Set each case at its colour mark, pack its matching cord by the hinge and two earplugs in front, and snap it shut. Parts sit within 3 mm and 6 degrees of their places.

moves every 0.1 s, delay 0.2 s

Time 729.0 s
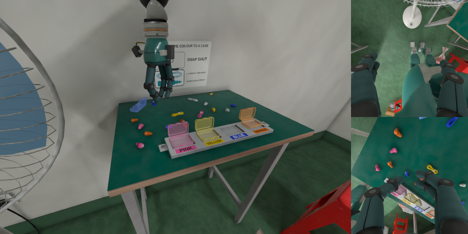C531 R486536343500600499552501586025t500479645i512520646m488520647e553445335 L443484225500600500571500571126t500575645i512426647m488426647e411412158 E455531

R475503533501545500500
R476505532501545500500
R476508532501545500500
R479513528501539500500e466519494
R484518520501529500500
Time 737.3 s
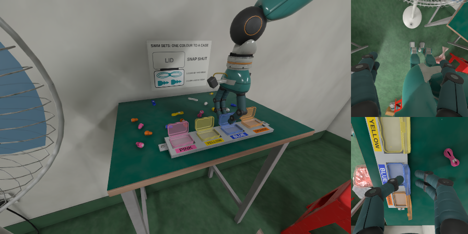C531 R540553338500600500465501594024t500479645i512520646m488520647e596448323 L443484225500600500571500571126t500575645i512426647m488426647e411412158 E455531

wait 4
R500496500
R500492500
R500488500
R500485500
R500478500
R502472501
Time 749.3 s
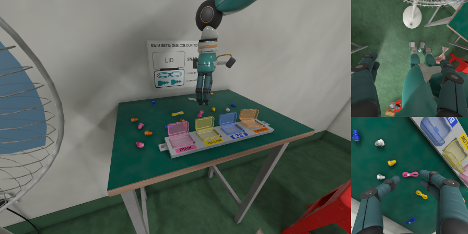C531 R527544357506600495452498412041t500471645i512529646m488528647e581448331 L443484225500600500571500571126t500575645i512426647m488426647e411412158 E455531

R521491492502547500500t500504500i500497500m500497500
R521493492502547500500t500513496i500490498m500490497
R521494493502547500500t500499500i500499500m500499500
R521494493502547500500i500501501m500502501
R521495492501547500500t500493502
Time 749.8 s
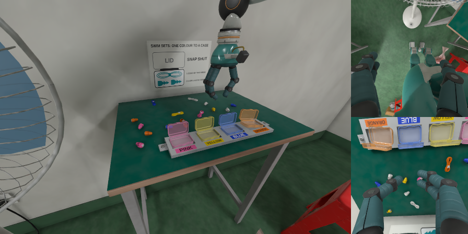C531 R538539353500600495402499478026t500479644i512523646m488522646e595446323 L443484225500600500571500571126t500575645i512426647m488426647e411412158 E455531

R521496492501547499500
R521496492501547499500
R521497492501547499500
R520499492501547499500e516503484
R520501492501547498500e516504484
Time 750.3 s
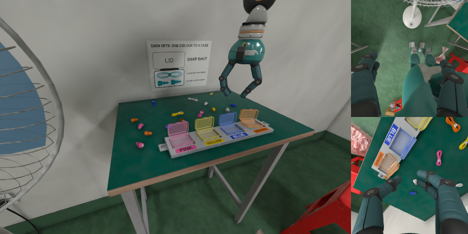C531 R549536349498600498420500561031t500475645i512524647m488523647e607446314 L443484225500600500571500571126t500575645i512426647m488426647e411412158 E455531

R519503493501545498500
R516510494500535499500
R510514496500522500500
R505511498500511499500
R501504500
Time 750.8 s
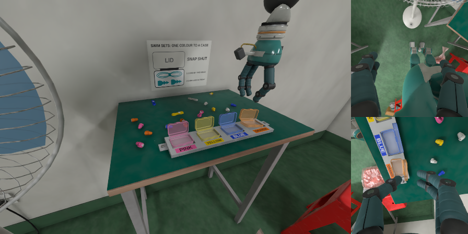C531 R559538345500600500488500599031t500475645i512524647m488523647e614447306 L443484225500600500571500571126t500575645i512426647m488426647e411412158 E455531

hold
hold
R498501498500492505500
R496503497499486509500
R497506497499490506500
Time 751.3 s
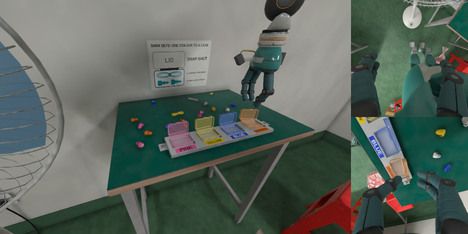C531 R561541344501600500498500600031t500475645i512524647m488523647e614446307 L443484225500600500571500571126t500575645i512426647m488426647e411412158 E455531

R499508499500496502500
R500510500
R500512500
R500515500
R500516500
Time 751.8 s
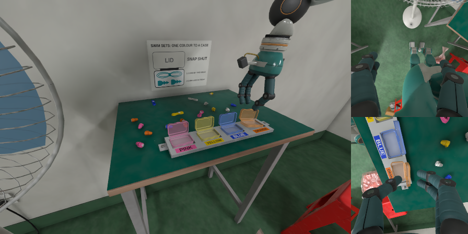C531 R559544343492600499484500599031t500475645i512524647m488523647e615446306 L443484225500600500571500571126t500575645i512426647m488426647e411412158 E455531

R500513500
R500509500
R500505500
hold
hold
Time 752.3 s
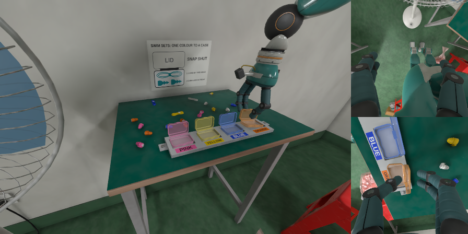C531 R559551343492600499484500599031t500475645i512524647m488523647e611447310 L443484225500600500571500571126t500575645i512426647m488426647e411412158 E455531

hold
Rt500504500i500495500m500495500
hold
Rt500504500i500495500m500495500
Rt500504500i500495500m500495500
Rt500504500i500495500m500495500
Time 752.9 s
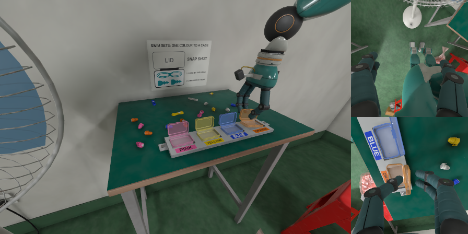C531 R559551343492600499485500599024t500479645i512520647m488520647e611447310 L443484225500600500571500571126t500575645i512426647m488426647e411412158 E455531

Rt500504500i500495500m500495500
Rt500504500i500494500m500494500
Rt500504500i500494500m500495500
Rt500504501i500494500m500494500
Rt500504501i500494500m500494500
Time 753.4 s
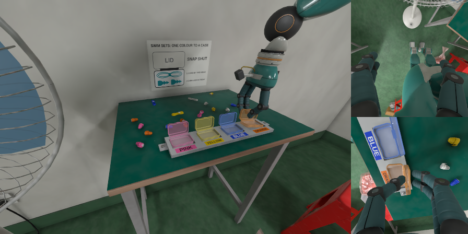C531 R559551343492600499485500599011t500484645i512513647m488512647e611447310 L443484225500600500571500571126t500575645i512426647m488426647e411412158 E455531

Rt500505500i500494500m500494500
Rt500506500
hold
Rt500504498i500497498m500497498
Rt500506496i500494496m500494496
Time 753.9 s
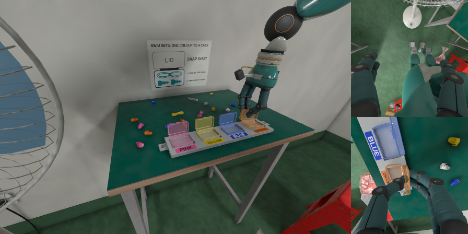C531 R559551343492600499485500599000t500490646i512506648m488506648e611447310 L443484225500600500571500571126t500575645i512426647m488426647e411412158 E455531

Rt500509495i500492496m500492496
hold
R500499500t500507497i500494498m500494498
R500498500m500495498
R500496500502498500500t500506497i500495498
R500496499506493499500
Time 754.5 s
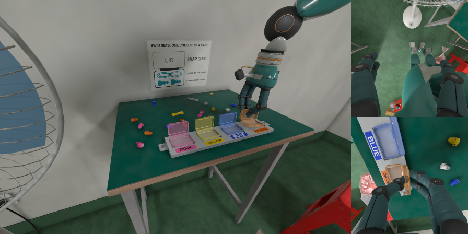C531 R559551343492600499485500599000t500491645i512505647m488505646e611447310 L443484225500600500571500571126t500575645i512426647m488426647e411412158 E455531

R500497499508490498500
R501499498509489497500t500506498
R501500499507491497500t500505498m500496498
R500501499504496499500i500496498
R500503500
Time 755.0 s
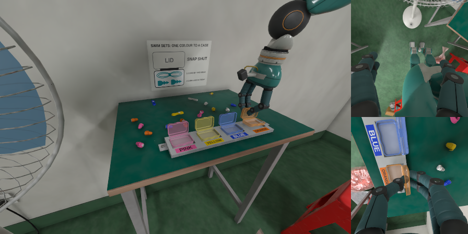C531 R560550343495599509472490595000t500490645i512505647m488505646e613446308 L443484225500600500571500571126t500575645i512426647m488426647e411412158 E455531

R501503500500500500500
R500502500
hold
R500501500
hold
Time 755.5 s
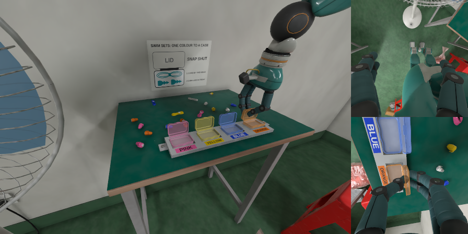C531 R560551343496599512468487594000t500490645i512505646m488505646e613446308 L443484225500600500571500571126t500575645i512426647m488426647e411412158 E455531

hold
hold
R499500501
hold
R500501501
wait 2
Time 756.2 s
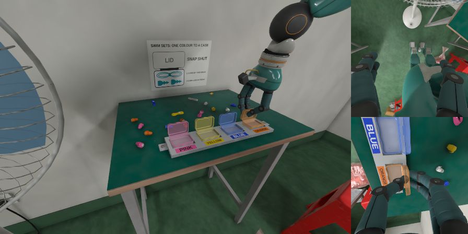C531 R560551343496599512468487594000t500490645i512505646m488505646e613446308 L443484225500600500571500571126t500575645i512426647m488426647e411412158 E455531

hold
Rt500503499i500498499m500498499
R500501500t500501500i500499500m500499500
Rt500498500i500501500m500501500
Rt500497500i500503500m500503500
Rt500496500i500504500m500504500
Rt500492500i500510500m500510500
Rt500485500i500517500m500517500
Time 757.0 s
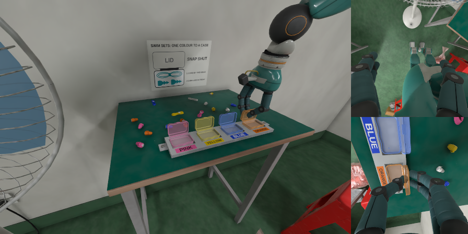C531 R560552344496599512468487594002t500488646i512507647m488507647e613446308 L443484225500600500571500571126t500575645i512426647m488426647e411412158 E455531

Rt500479500i500523500m500523500
Rt500475500i500526500m500526500
Rt500474500i500528500m500528500
Rt500473500i500528500m500528500
Rt500473499i500526499m500525499
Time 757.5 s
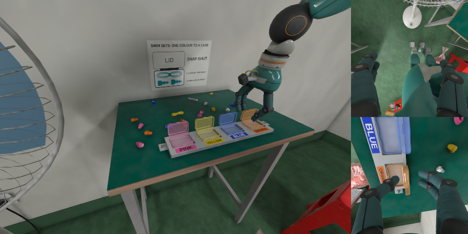C531 R560552344496599512468487594048t500466646i512530647m488531647e613446308 L443484225500600500571500571126t500575645i512426647m488426647e411412158 E455531

Rt500477499i500526499m500526499
hold
R499500501
R499499502t500497500
R499499502499500500500
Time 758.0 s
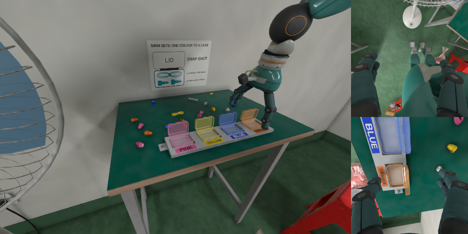C531 R560552344496599512468487594122t500429646i512569647m488569647e613446308 L443484225500600500571500571126t500575645i512426647m488426647e411412158 E455531

R500500502
R500500502
R500499502
R499499502
R499500502499500499500
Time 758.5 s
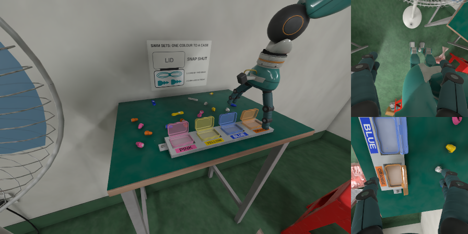C531 R559551345495599511468488594126t500424646i512574646m488574646e612446309 L443484225500600500571500571126t500575645i512426647m488426647e411412158 E455531

R499500502
R500499502
R500499502
R500500502499501500500
R499500502
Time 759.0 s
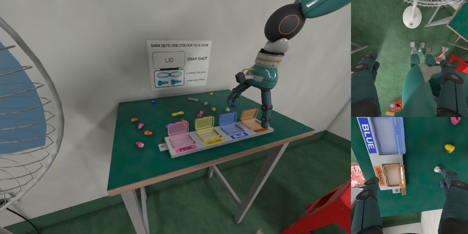C531 R559551345496599510468489594126t500424646i512574646m488574646e611446310 L443484225500600500571500571126t500575645i512426647m488426647e411412158 E455531

R499500502
R499499502
R500499502
R500500502
R500500502499500500500
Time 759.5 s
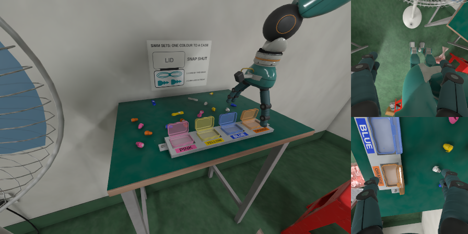C531 R559551347496600509469490595126t500424646i512574646m488574646e611446311 L443484225500600500571500571126t500575645i512426647m488426647e411412158 E455531

R499500502
R499499503
R500499502500500499500
R500500502499500499500
R499500502
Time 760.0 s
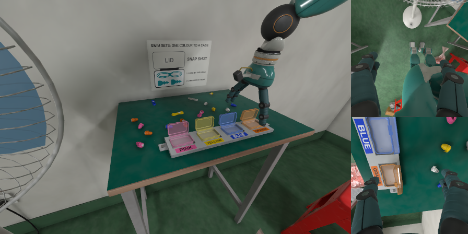C531 R559551348496600508469491595126t500424646i512574646m488574646e610447311 L443484225500600500571500571126t500575645i512426647m488426647e411412158 E455531

R499500502
R500499502
R500499502
R500500502499500500500
R499500502
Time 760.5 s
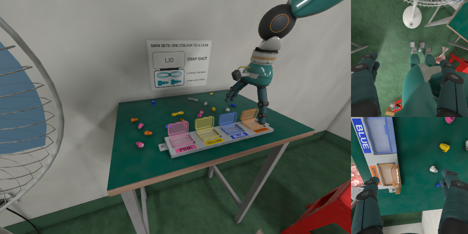C531 R558550349497600507469492595126t500424646i512574646m488574646e609447312 L443484225500600500571500571126t500575645i512426647m488426647e411412158 E455531

hold
hold
hold
R499503504
R497507508500500499500
R497508508
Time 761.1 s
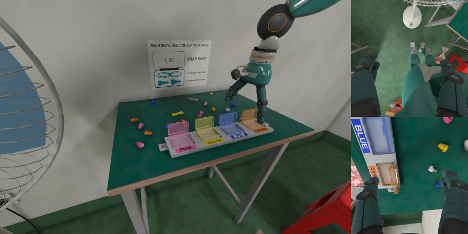C531 R558550350497600507469493595126t500424646i512574646m488574646e609447313 L443484225500600500571500571126t500575645i512426647m488426647e411412158 E455531

R498507506
R500506503
R500506501
R500506500
R500505500
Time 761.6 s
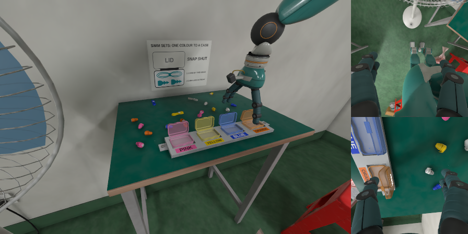C531 R557554353498600506469493595126t500424646i512574646m488574646e605448316 L443484225500600500571500571126t500575645i512426647m488426647e411412158 E455531

R499503502
R499501504
R498500504
R498500504
R498500504
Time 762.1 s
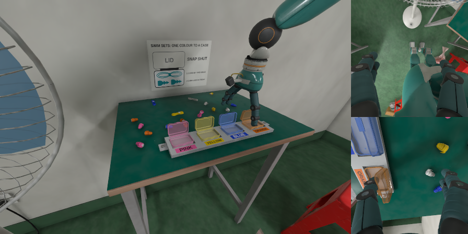C531 R557556354498600507469493595126t500424646i512574646m488574646e604448318 L443484225500600500571500571126t500575645i512426647m488426647e411412158 E455531

R499500504
R499499504
R499500504
hold
hold
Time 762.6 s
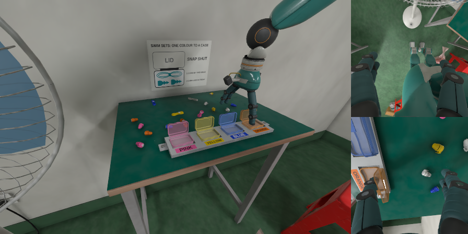C531 R556556356498600507469493595126t500424646i512574646m488574646e602448319 L443484225500600500571500571126t500575645i512426647m488426647e411412158 E455531

hold
hold
hold
R501500496t500509500i500491500m500491500
R502499492t500513500i500488500m500487500
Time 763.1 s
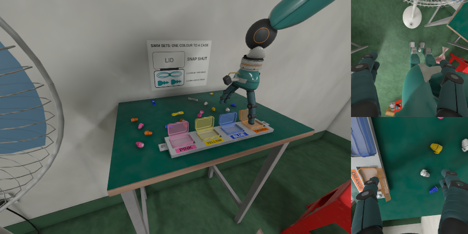C531 R556556356498600507469493595126t500424646i512574646m488574646e602448319 L443484225500600500571500571126t500575645i512426647m488426647e411412158 E455531

R503499491i500489500m500488500
R503499492t500509500i500489500m500489500
R502496494t500507500i500489500m500488500
R502492496t500506500i500489500m500488500
R502487495t500506500i500489500m500488500
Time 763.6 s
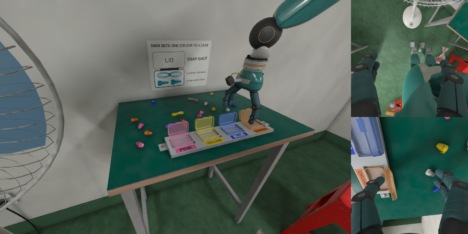C531 R557556353498600507469493595105t500438646i512560647m488559647e604448317 L443484225500600500571500571126t500575645i512426647m488426647e411412158 E455531

R502483493t500506499i500489500m500488500
R502479495t500508500i500489500m500490500
R501478497t500508500i500495500m500495500
R500479499t500509500i500495500m500497500e511502489
R499482500500499500500t500509500e509502491
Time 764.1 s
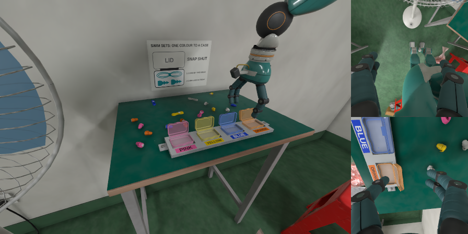C531 R558548350498600507469493595077t500448646i512543647m488541647e609446312 L443484225500600500571500571126t500575645i512426647m488426647e411412158 E455531

R495482502500490500500t500500499m500497500
R492483502499480500500t500509499i500490499m500490499
R485486504498468500500t500502500i500499500m500499500
R481492505498459500500t500511499i500494499m500495499
R479496506498455500500t500500501i500504500m500505500
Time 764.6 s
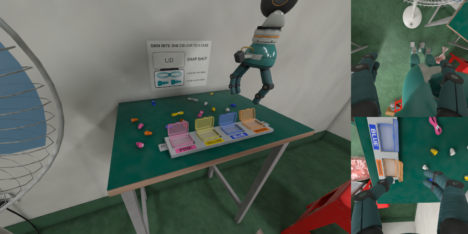C531 R556538350497600506455493589062t500458645i512536647m488536647e613446308 L443484225500600500571500571126t500575645i512426647m488426647e411412158 E455531

R480499506497454500500t500499500
R479500506497453500500
R479501505498453500500
R479502505498454499500
R479503505498454499500
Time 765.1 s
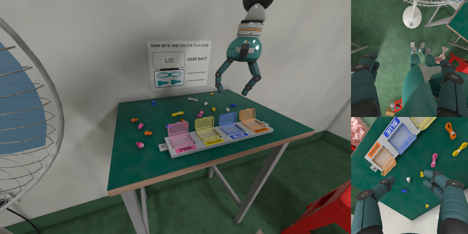C531 R545535353494600498404495529059t500462645i512537646m488537646e605446316 L443484225500600500571500571126t500575645i512426647m488426647e411412158 E455531

R479504505498454499500e473499517
R479504505499453499500e471499517
R478505505499453498500e471499515
R479509504499454498500
R479513505500456499500
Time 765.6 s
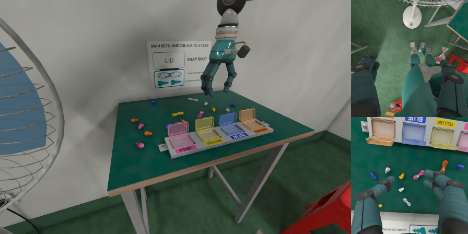C531 R535537355500600493411496454060t500461645i512537646m488538646e592446325 L443484225500600500571500571126t500575645i512426647m488426647e411412158 E455531

R482520504500460499500
R489526502500475499500
R496528500
R500519500
R501507500
